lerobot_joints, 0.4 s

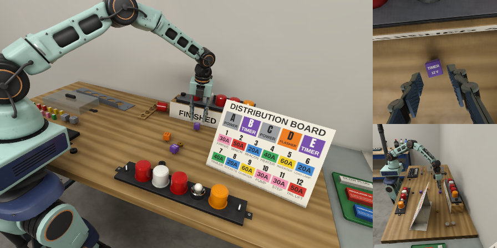R joints 27 58 -15 64 22 55 -57, 587 -357 82, 12 3 -99, 18 -98 -1, 44. Torso joints 435. Base. Camera -302 -611 558, 82 29 -49, 37 -93 8
{"j1.pos": 27.1, "j2.pos": 58.3, "j3.pos": -15.0, "j4.pos": 64.2, "j5.pos": 22.2, "j6.pos": 55.5, "j7.pos": -57.3, "grip.pos": 32, "t1.pos": 435.2, "forward.pos": 0.0, "left.pos": 0.0, "turn_left.pos": 0.0}

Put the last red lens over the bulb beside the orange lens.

{"j1.pos": 27.2, "j2.pos": 58.4, "j3.pos": -14.9, "j4.pos": 64.7, "j5.pos": 22.3, "j6.pos": 54.7, "j7.pos": -57.4, "grip.pos": 32, "t1.pos": 435.2, "forward.pos": 0.0, "left.pos": -0.1, "turn_left.pos": 0.0}
